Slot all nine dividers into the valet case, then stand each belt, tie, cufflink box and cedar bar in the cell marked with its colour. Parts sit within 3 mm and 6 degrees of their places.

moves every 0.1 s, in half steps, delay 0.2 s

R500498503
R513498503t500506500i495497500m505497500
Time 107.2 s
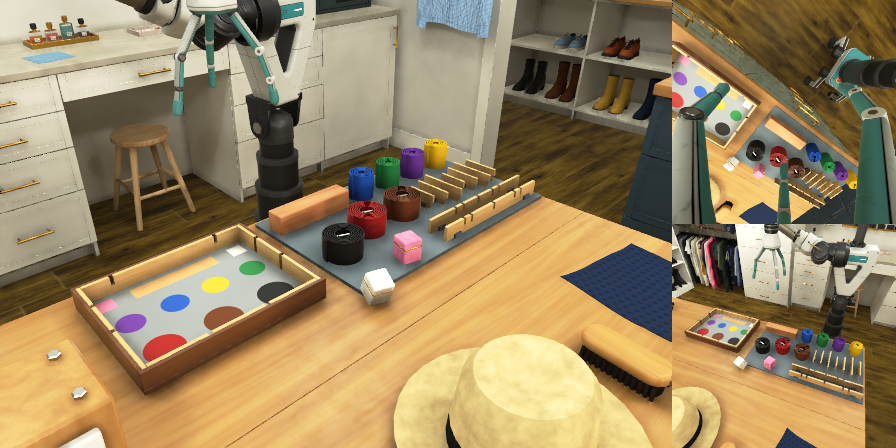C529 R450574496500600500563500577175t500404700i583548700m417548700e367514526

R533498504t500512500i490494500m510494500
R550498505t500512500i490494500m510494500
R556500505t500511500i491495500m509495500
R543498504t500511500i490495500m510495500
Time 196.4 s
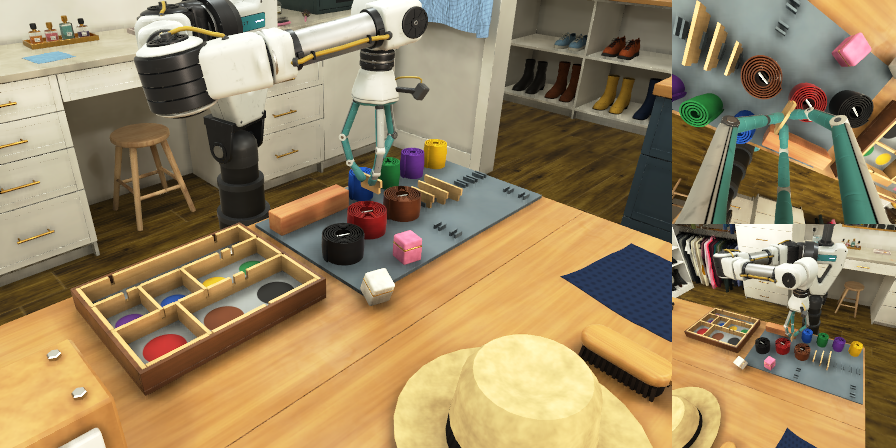C529 R514612490496600496425495434009t500494699i512507700m488507700e446551447

R390498432496500505500
R390498432
R390498432496500505500
R389496434
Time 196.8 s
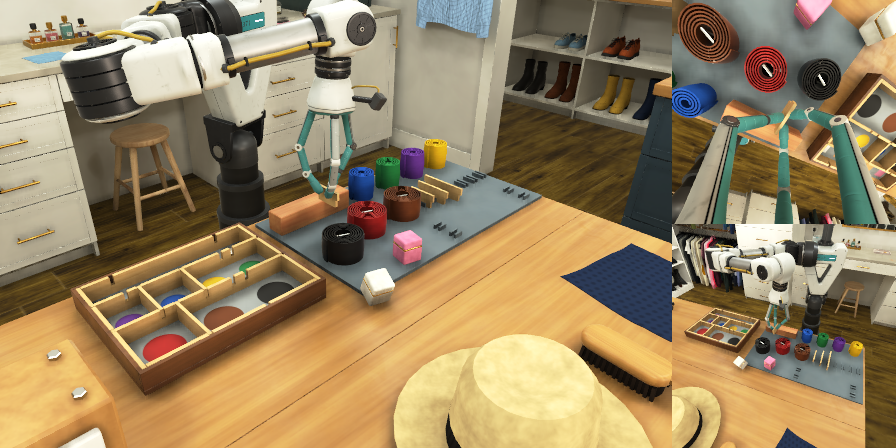C529 R494612477494600495426492434009t500494699i512507700m488507700e423552443

R390496435498500506500
R390498432498500506500
R390498432496500505500
R390498432496500505500
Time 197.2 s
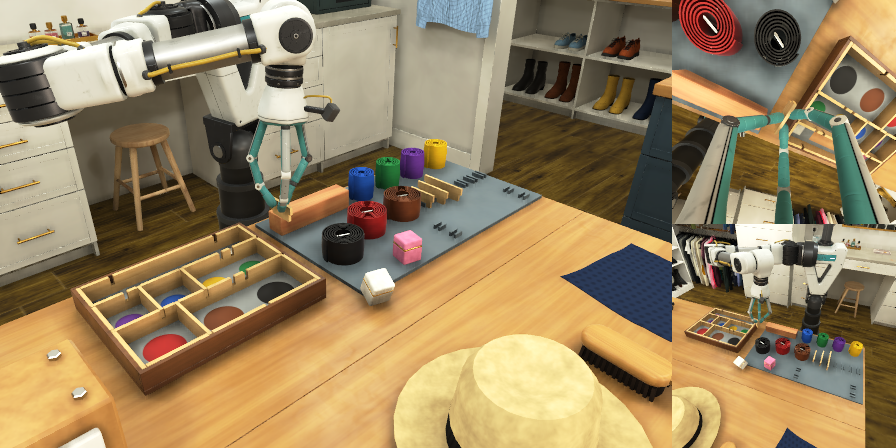C529 R474612464492599493426490434009t500494699i512507700m488507700e399553444

R389496434496500505500
R389496434
R390496432496500505500e395510558
R390498432e405514562
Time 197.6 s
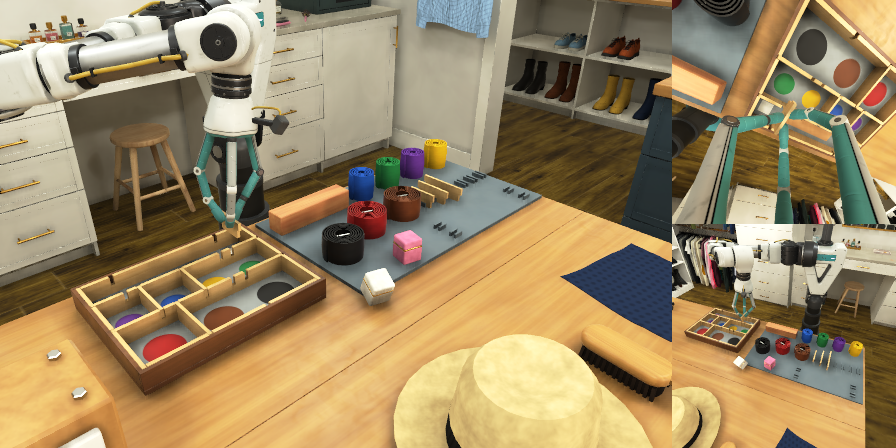C529 R454612451490599492426487434009t500494699i512507700m488507700e377555452

R391498434496500505500e416516561
R391500434
R394504436496500505500
R401510441
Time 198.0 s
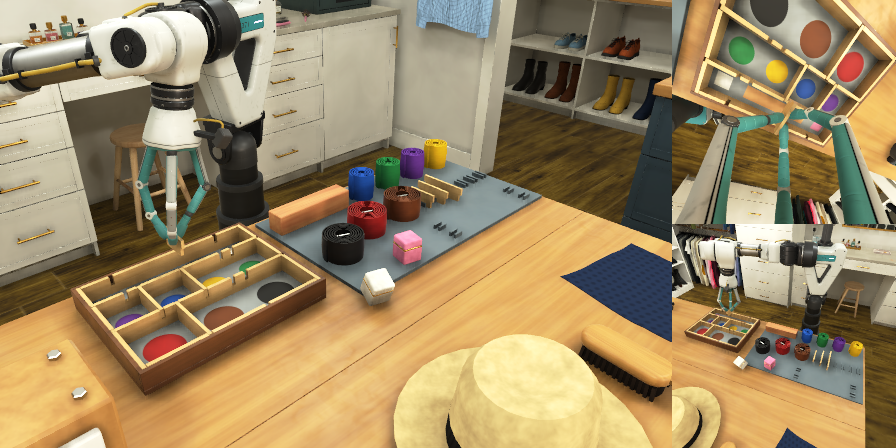C529 R434612438488599490426484434009t500494699i512507700m488507700e359557462

R428520456
R454528475e474506528
R478522489
hold
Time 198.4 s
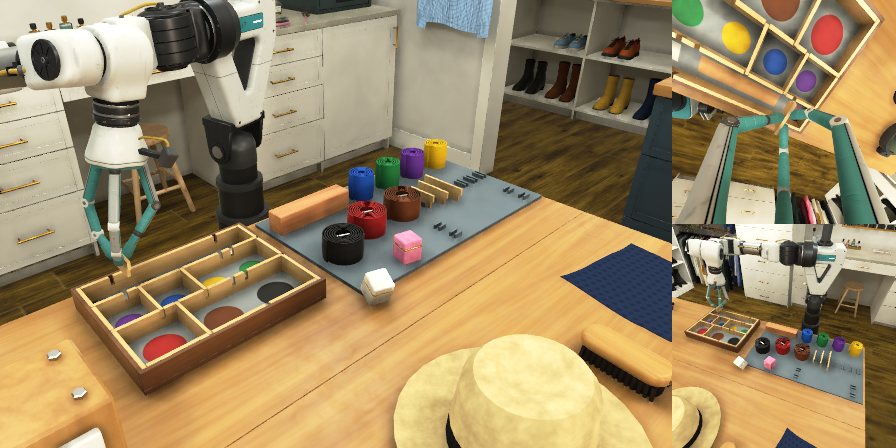C529 R418615428486599489427483434009t500494699i512507700m488507700e348557472

R499500502
hold
hold
hold
hold
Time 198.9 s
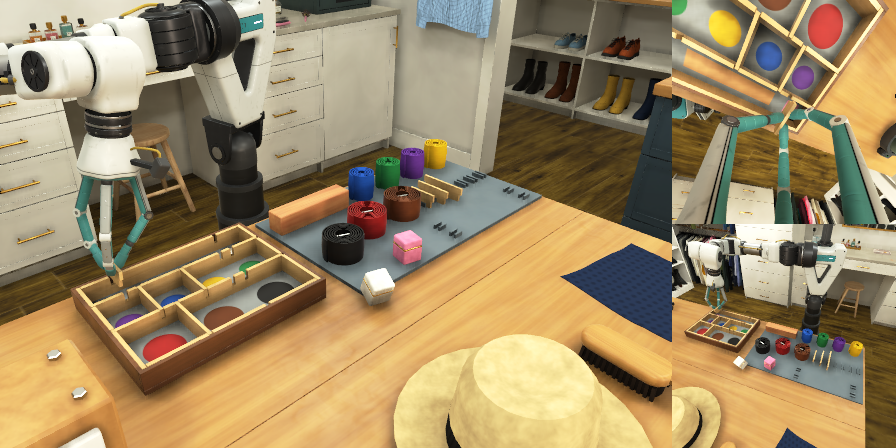C529 R416618427486598489427482434009t500494699i512507700m488507700e347558474

hold
hold
R502496504
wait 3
R500498503
R500500500505498497500
R500502497511498493500
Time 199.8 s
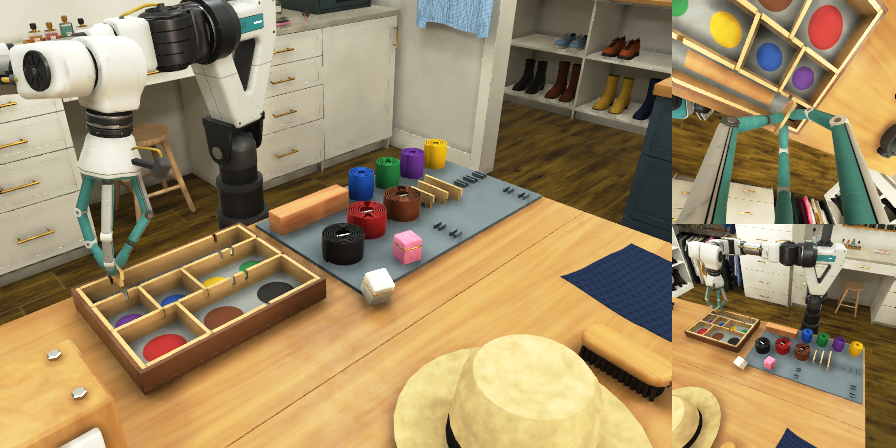C529 R416618427486598489427482434009t500494699i512507700m488507700e347558473

R500506497512498495500
R500508497511498499500
R503508500509500505500
R503508500509500508500
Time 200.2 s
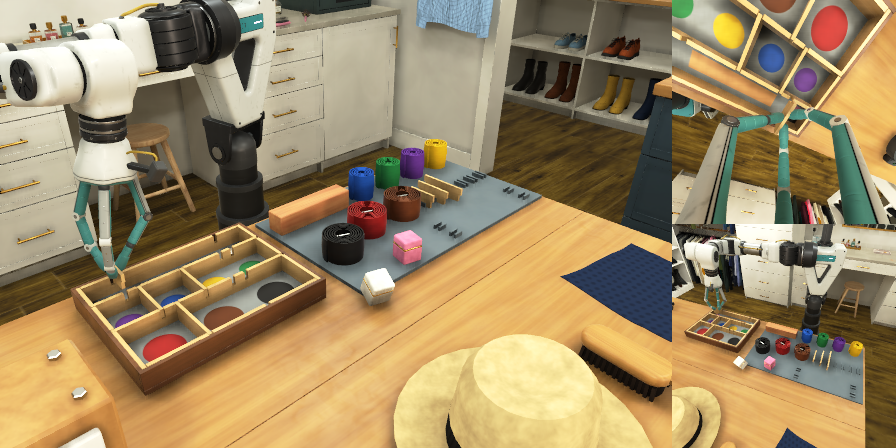C529 R417619426489599495427488433009t500494699i512507700m488507700e347558473

R502510501
R499510504
R498510506
R499510504
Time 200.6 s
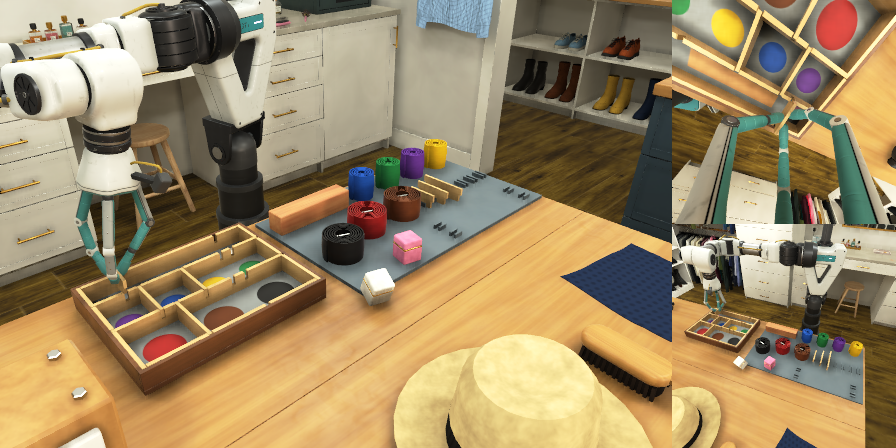C529 R417621426485599500428489432009t500494699i512507700m488506700e350557470

R502508501
R504504498
R500502500492500494500
R495504506485500487500
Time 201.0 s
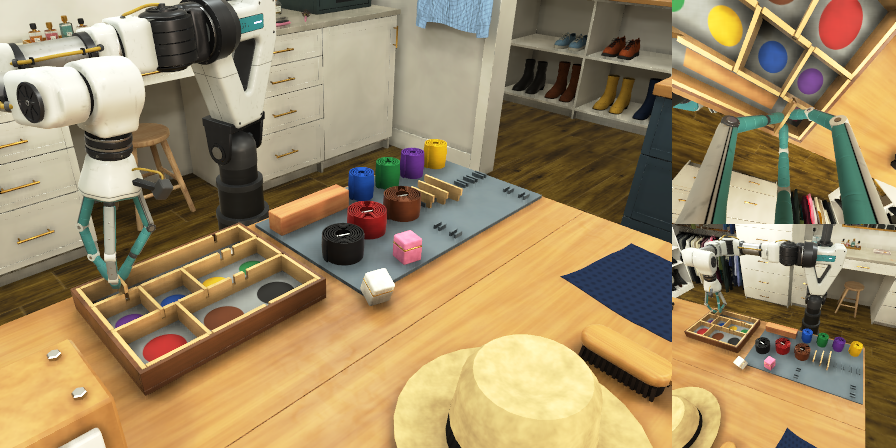C529 R417623426485599500427489432009t500494699i512507700m488506700e350557470

R495506509485500487500
R495508509e476512527
R499510507
R499512504
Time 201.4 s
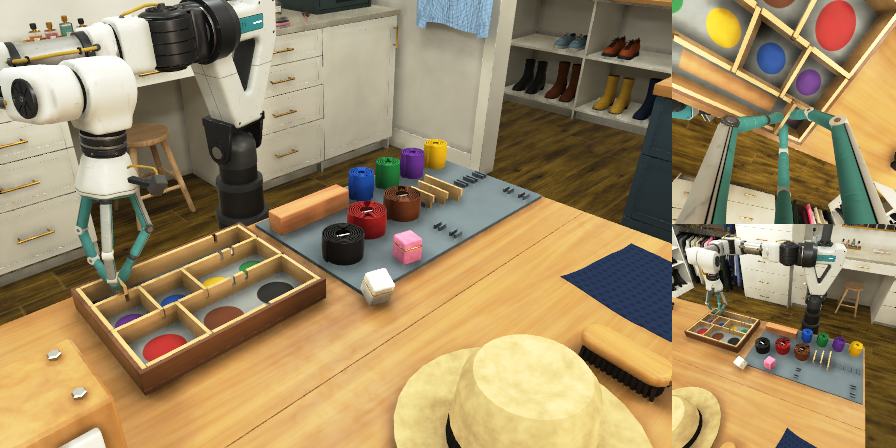C529 R416624426491599493427488433009t500494699i511507700m488506700e346558475

R499512504
R500510503
hold
R500502503i500500499m500500499
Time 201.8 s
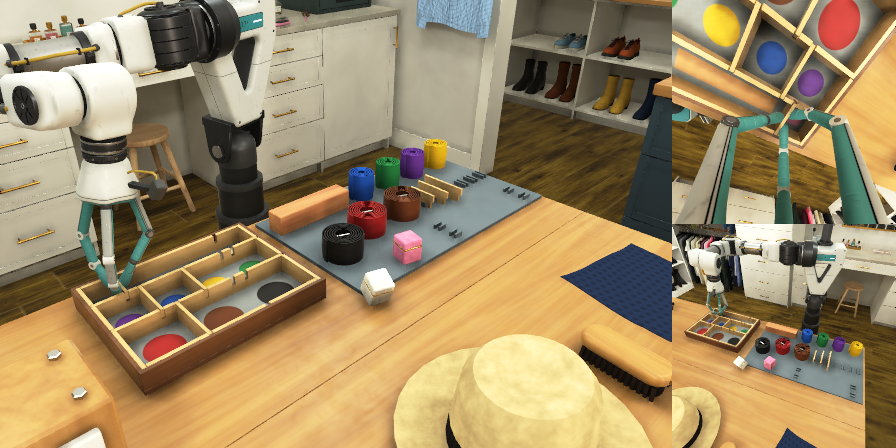C529 R416627427491599492427489433009t500494699i511507700m488506700e345559476

Ri500500498m501501498
hold
Ri500494497m501496497
Ri499489498m501492498
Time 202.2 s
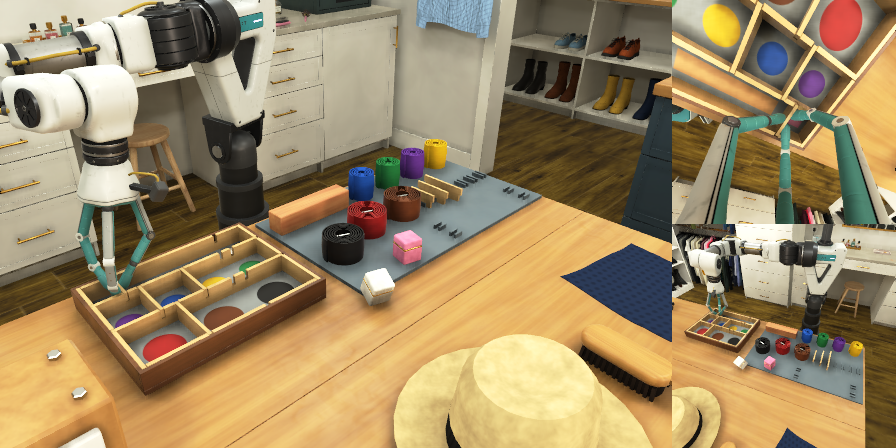C529 R417627427492599492427489433010t500497698i512511700m488510699e345559476

Rt500508497i498493499m501493499
Rt500502499i500498500m500498500
R499496502t500499500i501501500m500501500
Ri502502500m499502500
R500494503t500499499i502502500m498502500
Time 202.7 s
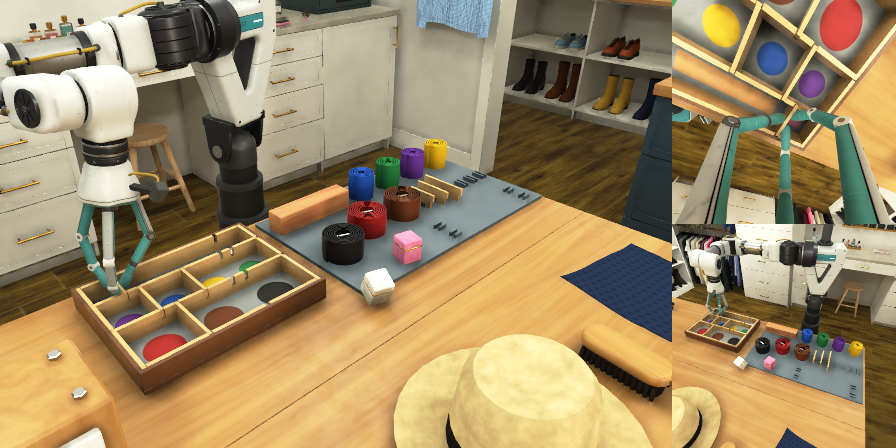C529 R417627427492599492427489433010t500496698i512510699m488510699e345559476

R500494503t500499499i503502500m497502500
R500490503t500493500i504502500m495502500
R500472503t500488501i503499500m494501501
R506452499t500490501i502498500m493500501
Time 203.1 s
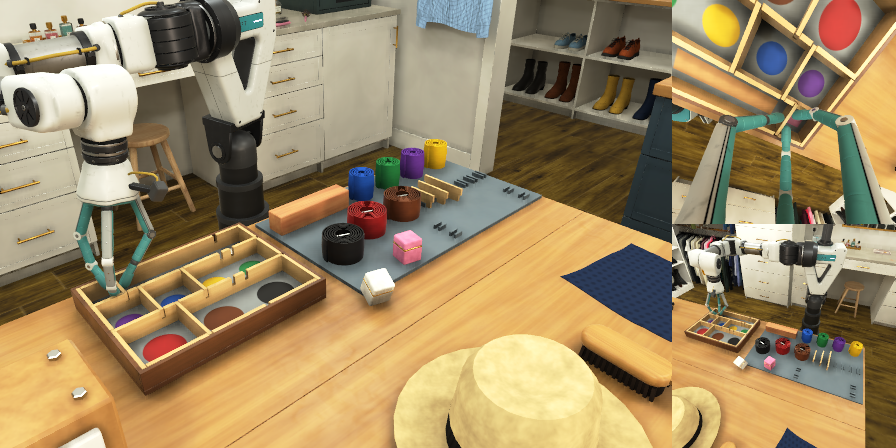C529 R416627427492599492427489433017t500493698i515513699m487512699e345559476

R524436486504502498500t500495501i501497501m495499501
R547436471511504499500i499498500m500498500
R568458455518504497500i498498500m503498500
R576486451520504498500m504498500
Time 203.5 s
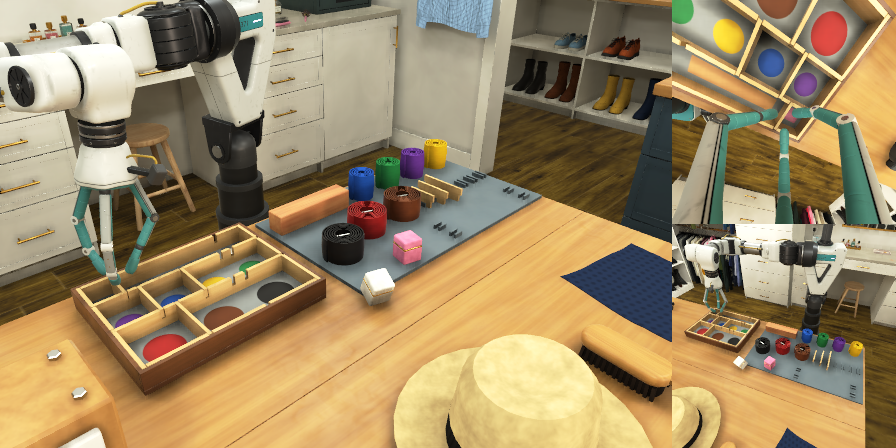C529 R419619425492600494426490433028t500482699i517511700m480512699e346558474

R560514462514504499500
R536526478
R514520493
R502508501500500500500
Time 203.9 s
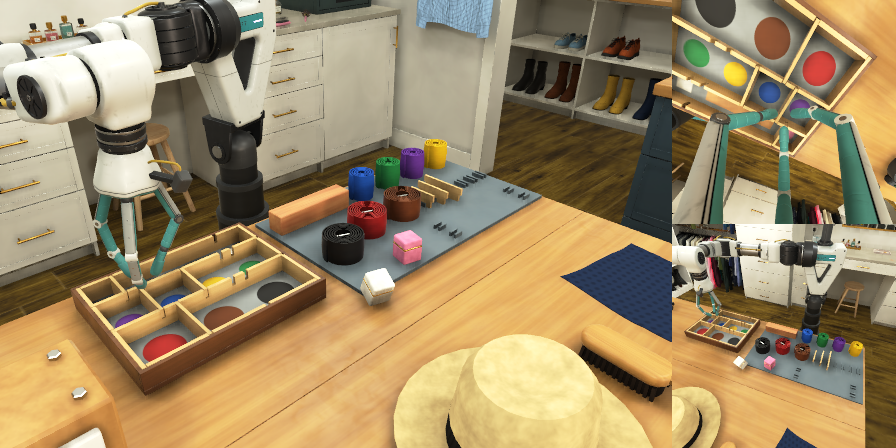C529 R431617418493600505424498434024t500482699i516509699m484509699e360556462

hold
hold
hold
hold
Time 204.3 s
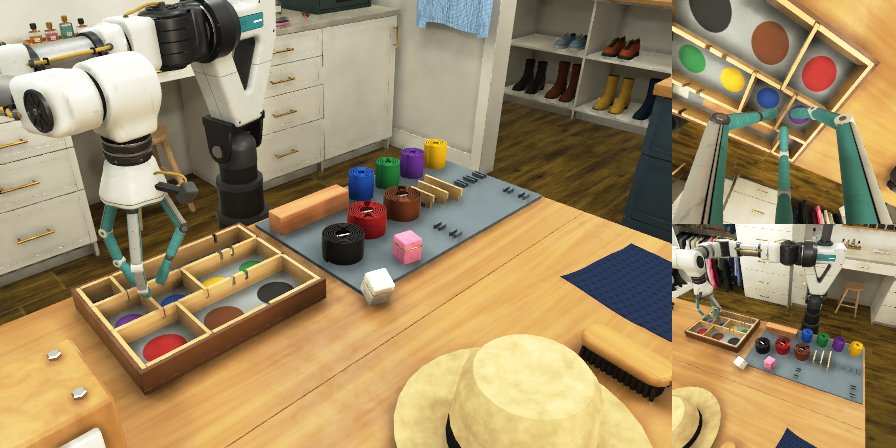C529 R432620417493600506424498435024t500482699i515509699m484509699e362556460

hold
R499512504497500495500
R497526503495498491500
R495534503494498492500e477510515
R496530505
R499520504498500499500
